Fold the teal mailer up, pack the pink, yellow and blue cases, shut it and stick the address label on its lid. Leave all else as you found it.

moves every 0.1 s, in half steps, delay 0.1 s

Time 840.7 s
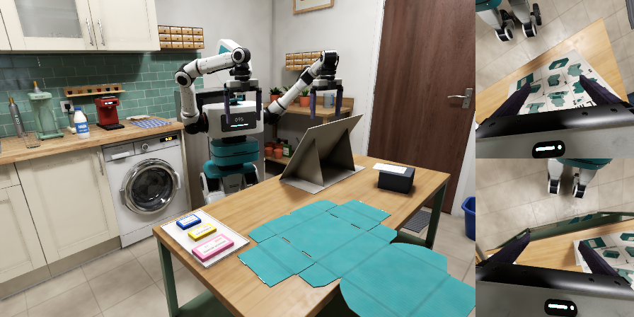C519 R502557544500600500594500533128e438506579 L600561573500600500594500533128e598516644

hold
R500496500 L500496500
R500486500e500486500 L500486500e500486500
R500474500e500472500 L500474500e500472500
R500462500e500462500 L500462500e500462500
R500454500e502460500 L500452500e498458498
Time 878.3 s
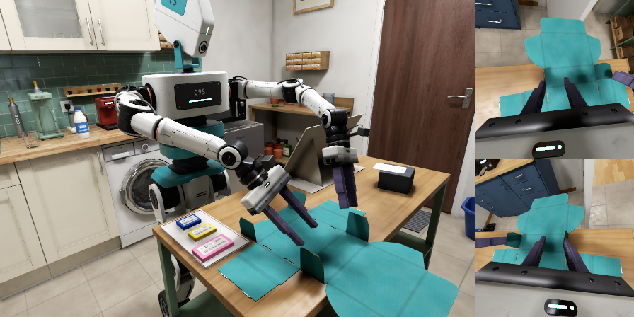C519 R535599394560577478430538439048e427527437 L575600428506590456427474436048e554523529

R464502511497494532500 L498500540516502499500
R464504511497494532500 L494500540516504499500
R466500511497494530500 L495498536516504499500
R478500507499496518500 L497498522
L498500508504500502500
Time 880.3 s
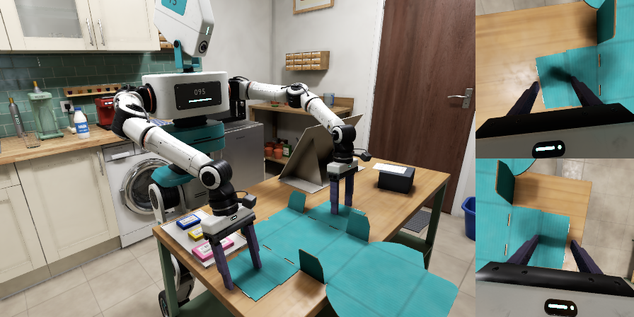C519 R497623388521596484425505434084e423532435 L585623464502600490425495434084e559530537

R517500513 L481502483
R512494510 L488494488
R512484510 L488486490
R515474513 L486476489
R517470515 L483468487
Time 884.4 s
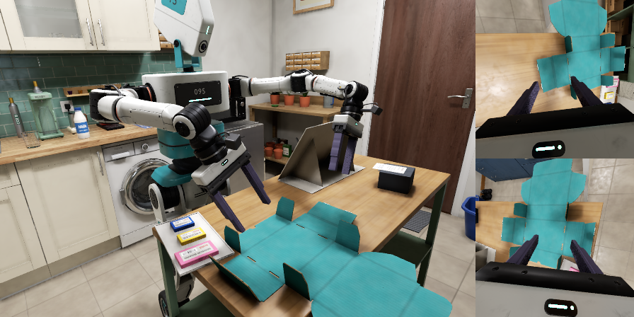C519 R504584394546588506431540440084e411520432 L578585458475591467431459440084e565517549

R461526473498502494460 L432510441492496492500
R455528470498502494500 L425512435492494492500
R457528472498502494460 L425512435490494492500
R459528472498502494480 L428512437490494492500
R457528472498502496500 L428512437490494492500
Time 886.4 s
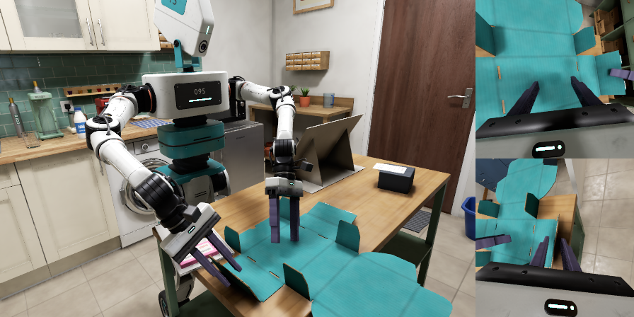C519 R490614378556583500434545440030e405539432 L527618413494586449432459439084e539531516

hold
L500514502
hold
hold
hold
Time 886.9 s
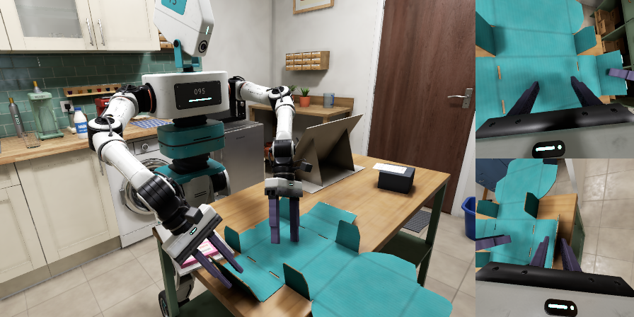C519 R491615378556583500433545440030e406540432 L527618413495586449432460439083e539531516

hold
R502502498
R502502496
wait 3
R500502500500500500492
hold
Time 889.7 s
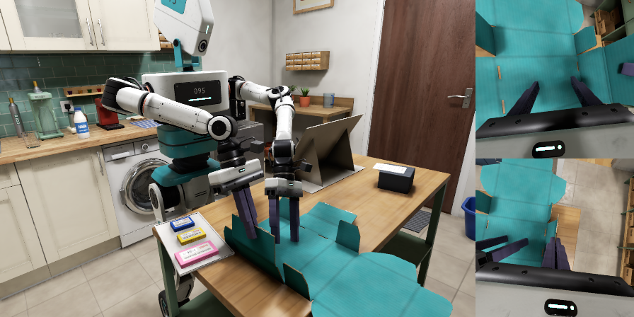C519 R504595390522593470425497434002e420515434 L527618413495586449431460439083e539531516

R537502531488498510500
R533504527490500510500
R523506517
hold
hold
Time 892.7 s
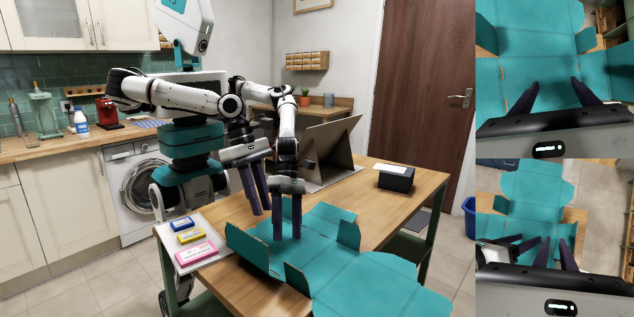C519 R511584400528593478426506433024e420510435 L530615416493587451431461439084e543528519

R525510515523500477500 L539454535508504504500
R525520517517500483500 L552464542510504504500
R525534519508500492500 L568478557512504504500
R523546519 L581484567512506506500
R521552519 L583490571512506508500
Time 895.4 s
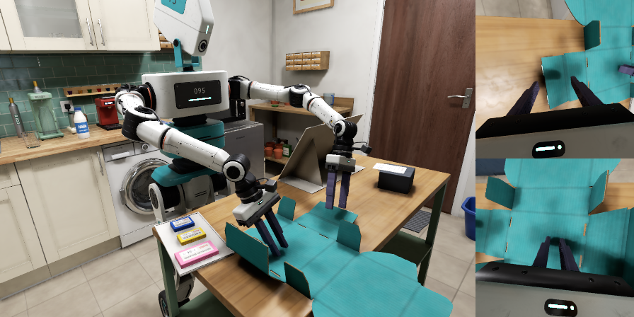C519 R523622409542590491428527436023e428535438 L576617455484593467430466438084e563532545

L496516492500502500500
L490514488
L485506483
L483504481
L483500483
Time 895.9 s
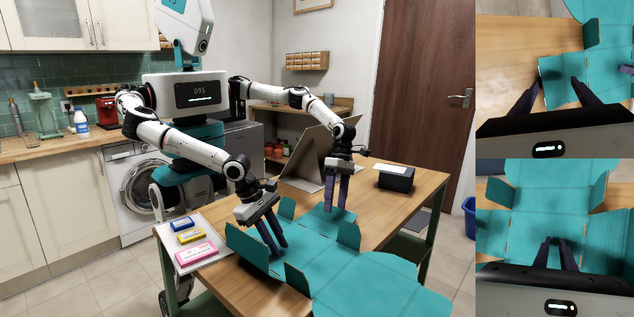C519 R523622409542590491428527436023e428535438 L574619453484593467429466438084e562533543

L487490486498500504500
L490476488494500508500
L490468488490500510500
L490464488490500510500
L490462488490500512500e508488510
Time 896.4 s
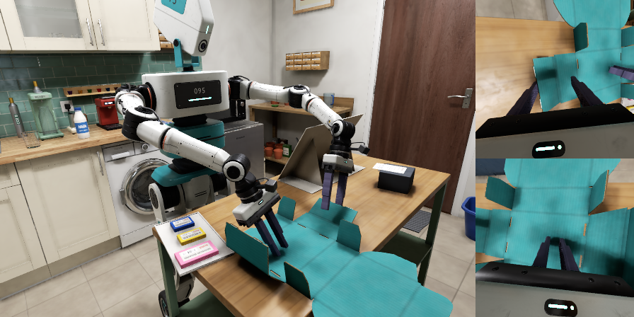C519 R523622409542590491428527436023e428535438 L571613450479590463431459440084e563532544

L485458485490500512500
L479458479492500508500
L473456473494500506500
L467462467
L458472460
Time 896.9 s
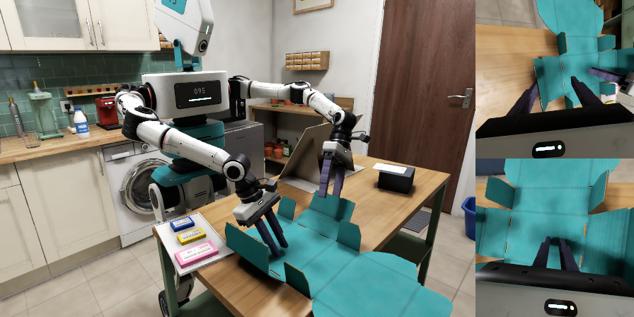C519 R523622409542590491428527436023e428535438 L566602446473586457435450443084e564528545

L450488454502502498500
L448506450504500496500
L448518450508500494500
L448522452510500492500
L450522454510500490500
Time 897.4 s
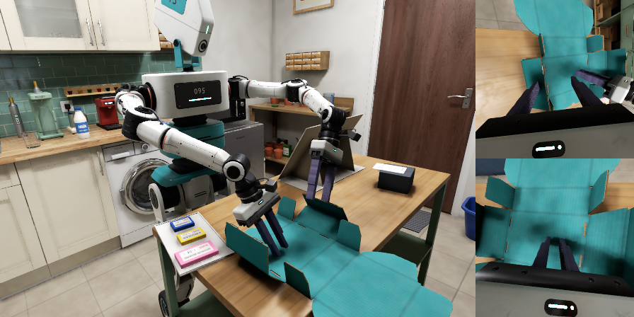C519 R523622409542590491428527436023e428535438 L553600435475588460433454442084e557526534

L461520463508500490500
L504510500502500498500
L549496538494500506500
L572484557490500510500
L572476557492500508500
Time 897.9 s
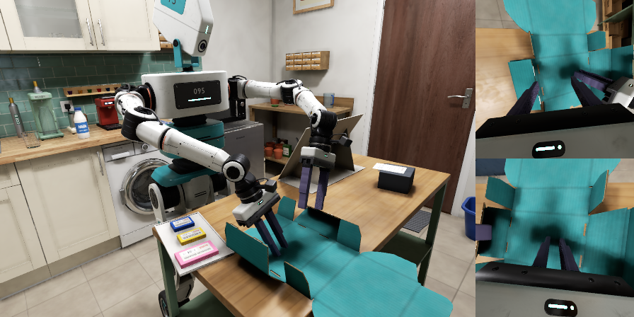C519 R523622409542590491428527436023e428535438 L550602432479590463431459440084e554526530

L564464554
L556454546502500500500
L529444523510500490500
L502444498515500483500
L494466490514500487500
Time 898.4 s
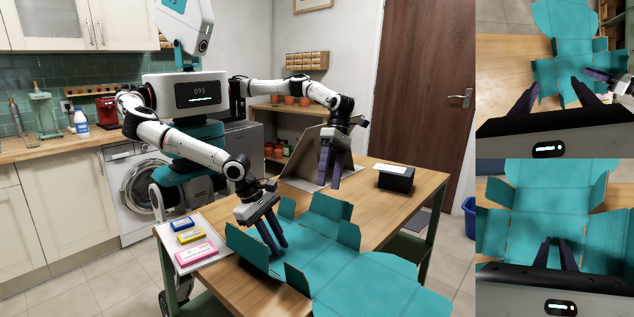C519 R523622409542590491428527436023e428535438 L565588445480591463431460440084e561517541

hold
hold
hold
hold
hold
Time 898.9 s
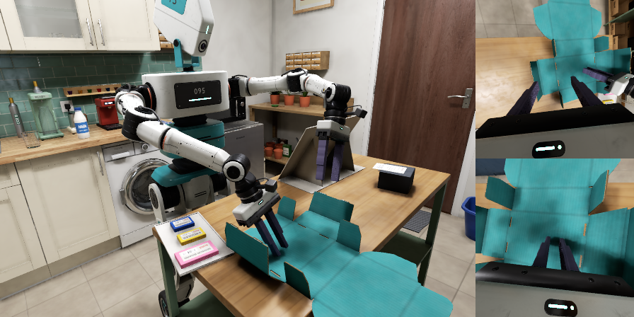C519 R523622409542590491428527436023e428535438 L564586444484593467429466438084e560516539

hold
L500504496
hold
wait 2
L517524515494498498460e517498533
L529544535488496496460
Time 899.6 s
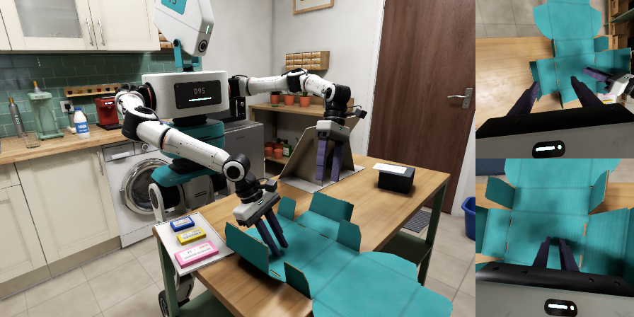C519 R523622409542590491428527436023e428535438 L565587445484593465429465438084e562516542

L538552545484494497460
L534554541484494499500
L525556523488496498500
L516560505492496498465
L505562486
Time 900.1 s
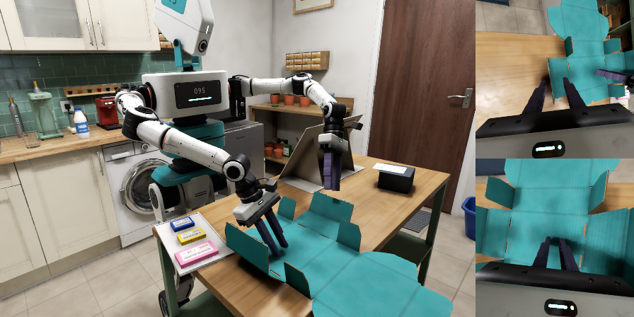C519 R523622409542590491428527436023e428535438 L572602454488588453431459440044e568522556

L497560474
L495548472
L497536480
L500520490
hold
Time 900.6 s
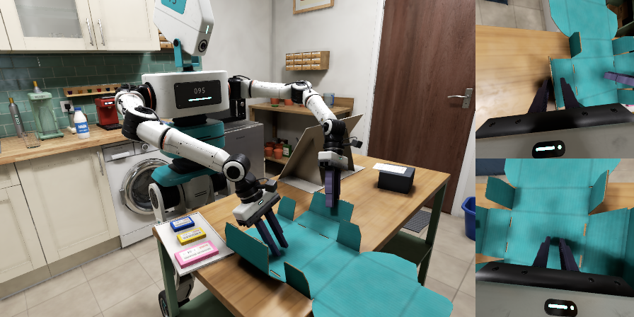C519 R523622409542590491428527436023e428535438 L571613449488588453432459440030e566529550

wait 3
L502502498
L502500498
hold
L502502498
hold
hold
L502504498500500500470
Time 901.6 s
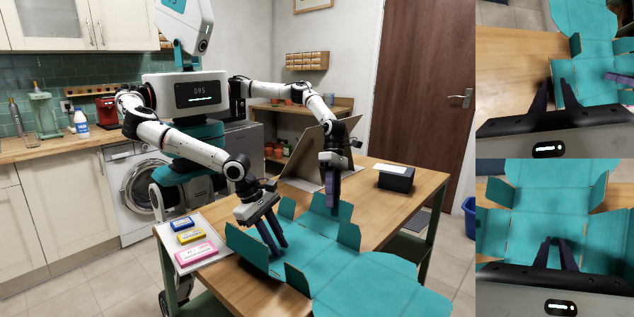C519 R523622409542590491428527436023e428535438 L571612449489588453432459440030e566529550

hold
L502502500
L502502500
hold
L498500496
L494486492508502494500
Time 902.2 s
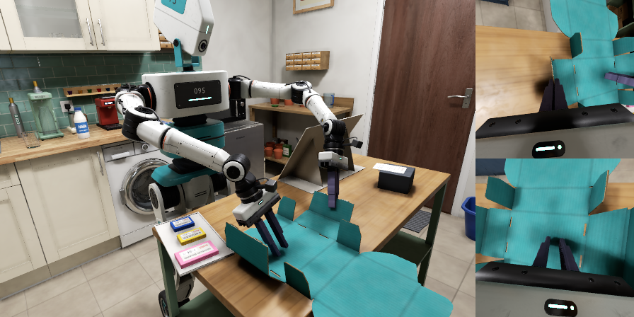C519 R523622409542590491428527436023e428535438 L572613449489588453432459440002e566529550

L487470486513502485500
L481462483517500483500
L477462479515502483500
L475466477515502485500
L473468475513502485500
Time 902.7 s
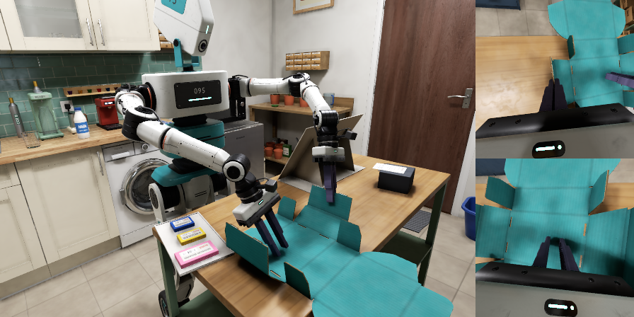C519 R523622409542590491428527436023e428535438 L569605446501593464427476436002e562519542

L469472473514500487500
L467476471514500487500
L465482469512502488500
L465486467512502488500
L463490465512500488500
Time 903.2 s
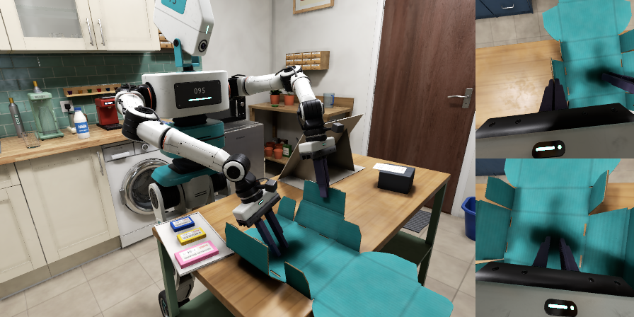C519 R523622409542590491428527436023e428535438 L561597439517596478425498434002e548513525

L463496465514500487500
L465500465513502485500
L467504469512502488500
L477506479506500494500
hold
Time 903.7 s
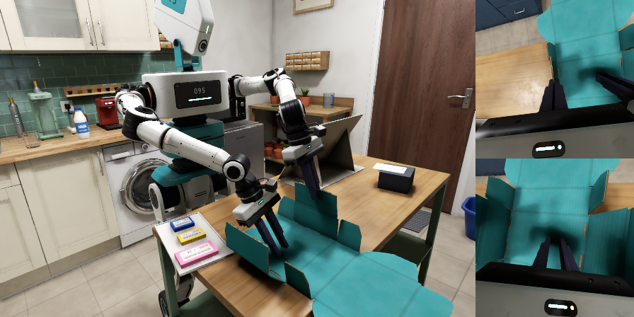C519 R523622409542590491428527436023e428535438 L552595431529595489426515435002e532516512

L498504496
hold
R498516502 L498504498500502500500
R490516512502502500500 L492504508500504500500
R483516527502504500500e484484491 L487504519500506500500
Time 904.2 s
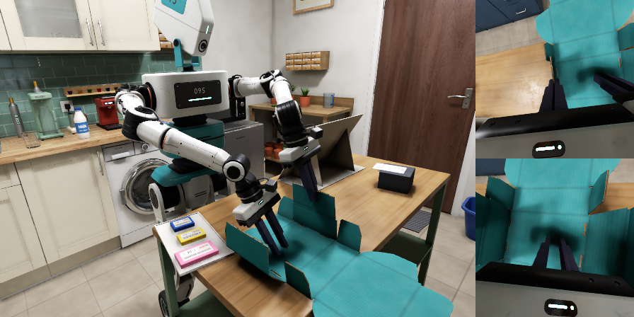C519 R523622409542590491428527436023e428535438 L551595431530595489426516435002e532516512

R474518543502506502500e478476489 L479504529500510502500
R470518551502508502500 L475504535500512502500e533464529
R468518555502508502500 L473504537500512502500
R468518553504508502500 L475504537502512502500
R470518549506508502500 L477504533502512502500
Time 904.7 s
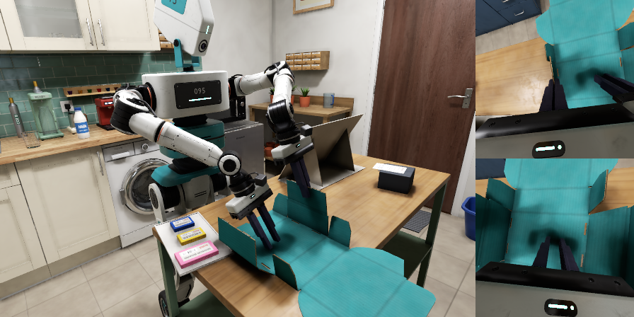C519 R517621418542590487425526440024e423527435 L547595438530595487423516438002e539508518

R476518541506506502500 L481504527502510504500
R483518527504504502500 L489504516
R491518514 L494504506
hold
hold
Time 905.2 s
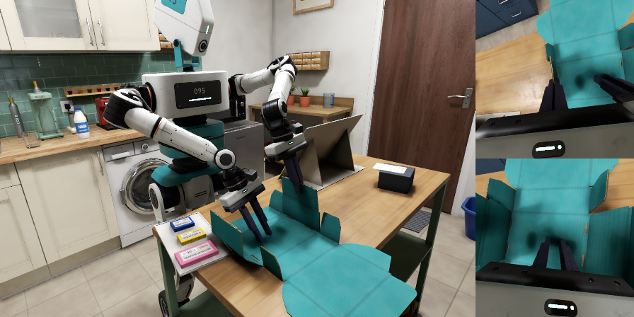C519 R513622425541590485422527444023e420524434 L544595444529594485420516442002e542504522

L500502498500500500500
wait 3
L500502500500500500500
hold
hold
L500502498
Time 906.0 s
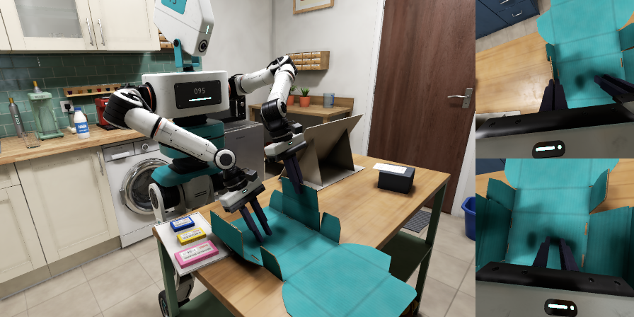C519 R513622425541590486422527444023e420524434 L544595444530594486421516441002e542504521

R496516508504500502476 L500502498500502502540
L498502500500504502540
L498504500502504504540
L498504500502504504540
L500502500502502504540
R500510504 L500502500502502502540
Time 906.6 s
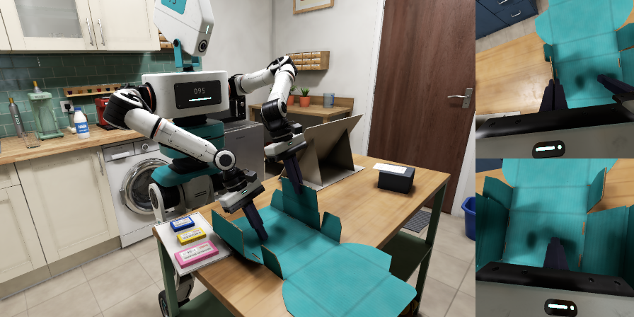C519 R513622425541590486422527444000e420524434 L543595444529594485420516442002e542504522

L498502500502502502540
L500502500502502502540
L502502500502500502522
hold
hold
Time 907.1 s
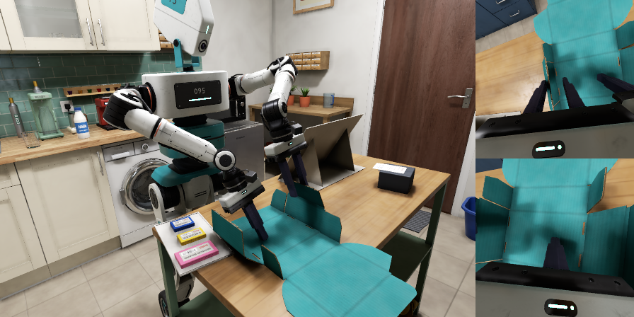C519 R513622425541590487422527444000e420525434 L543595444528595486419516443042e542505521

hold
R500510504
hold
L500492500498498502500
L494462504494488508500
R496506506 L490438508491478514500
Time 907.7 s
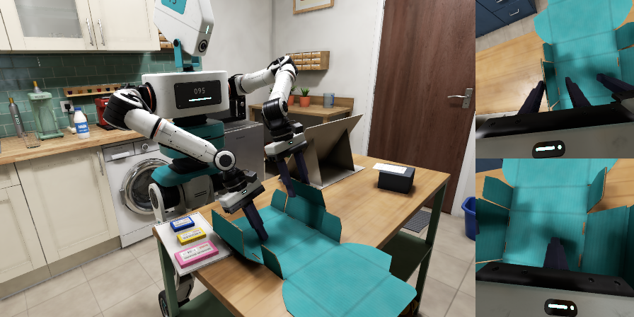C519 R513622425541590487422527444000e420525434 L543594444527595486420514442056e543505522

R482486513502498504500 L488448506489466522500
R467464519502498506500 L486472503487456531500
R459440522502500508500 L484490499487450535500
R451432526502498510500 L482500497487448537500
R447438528502498510500 L482508495489448538500
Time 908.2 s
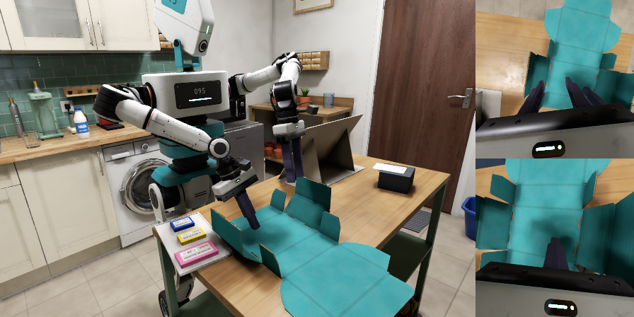C519 R506613430537592488421524444000e415519433 L539584445509598481447489416056e548501529

R445448530502498510500 L480514491491448538500
R439464532502498512500e464460501 L473522487497448538500
R435476535503498514500 L469528485502448540500
R433480537503498514500 L469532483502448540500
R435482537503496514500 L469534481502450540500
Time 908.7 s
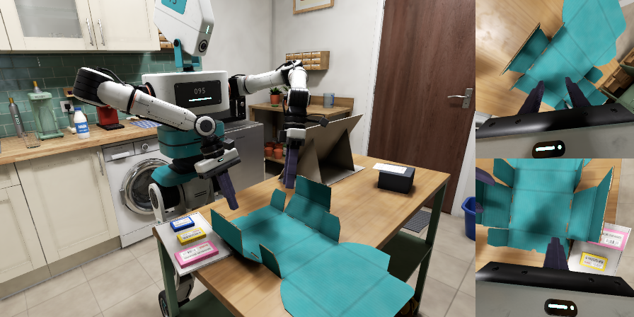C519 R487602439526596491420516442000e402506433 L532590442481595475507476403056e554510531

R439490534504496512500 L463540475504452540500
R443498530504498512500 L455552468505454538500
R453510526502498510500 L440570458509458536500
R463520521502498510500e496498500 L434580452509462534500
R472530511e502502500 L438582454507472528500
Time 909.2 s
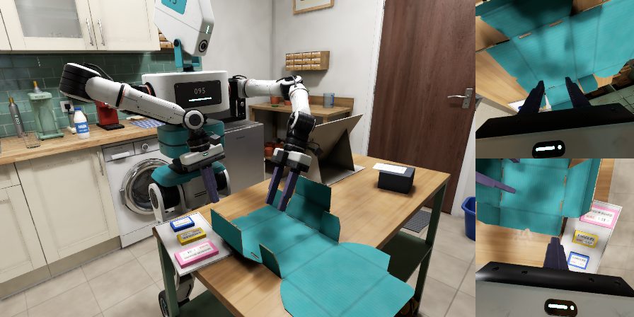C519 R474602447518598493420511441000e396505433 L519604434462588470549491413056e552522527

R482532505500500504500e504510498 L451576462505482518500
R490534498 L463566471502490508500
R496534494500500502500 L473556479
R502528494 L485546487
R504522496 L494534494
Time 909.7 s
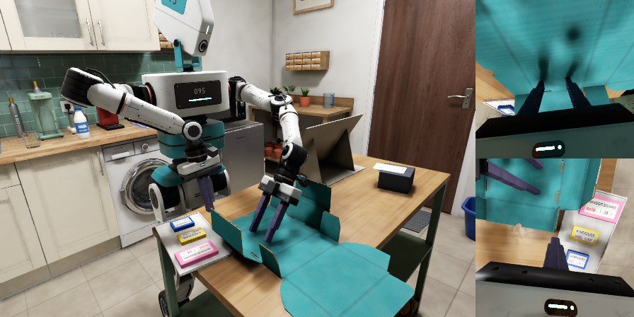C519 R471610447515599494420508441000e397508432 L508622425456584468560500420055e540539518

R502512498 L496528500
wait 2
R502502496
hold
R504504496502502500500
R510504496
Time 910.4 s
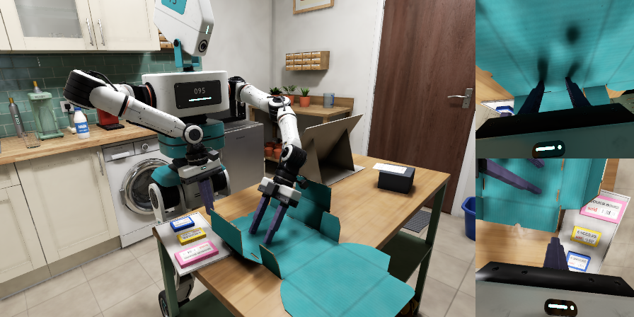C519 R471612447515599493420508441000e398509432 L508622425456583467560500420056e538540517

R517498483500502500500
R521488471
R525482465
R529482463
R535488461
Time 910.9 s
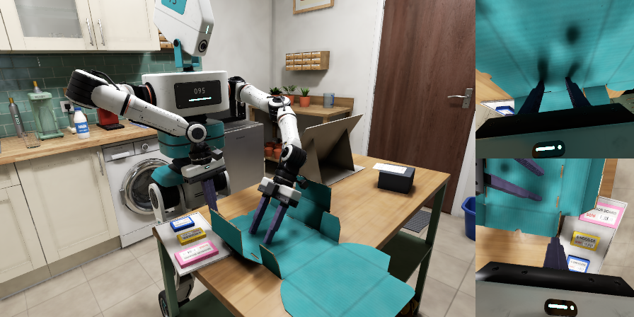C519 R475609443514599494419508442000e401509432 L508622425456583467560500420056e537541517

R538494458
R540502456e528498503
R538512456e528508501
R536522459e530514501
R533532463
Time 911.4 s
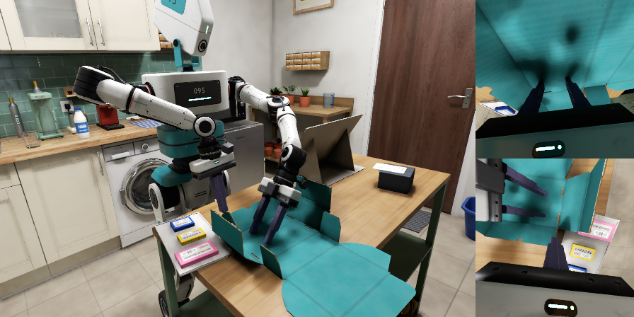C519 R484604435515599493419509442000e405508432 L509622424456583466560499420055e537541517

R527538463
R521544465
R515550469
R509552476
hold
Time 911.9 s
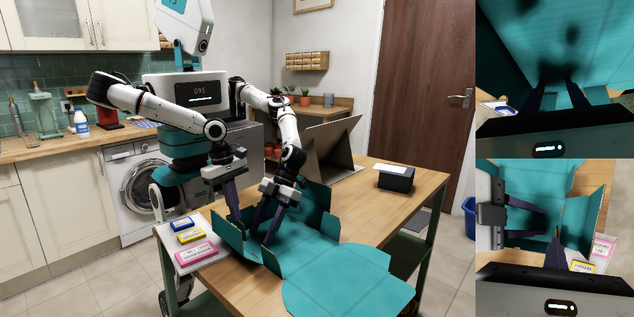C519 R494606425517598492419509442000e413512433 L509622424456583466560500420055e538541517

R486534503
R475508515
R465486527
R461470534
R471460521
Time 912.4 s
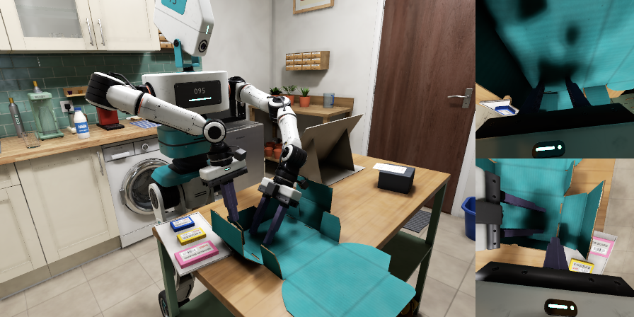C519 R489604428515599493419508442000e408509433 L509622424456583466560500420055e538541517

R498450490500500500500
R528452451496500496500
R555472412484502491500
R572492385471502483500e534504505
R579504377465502479500e540508506
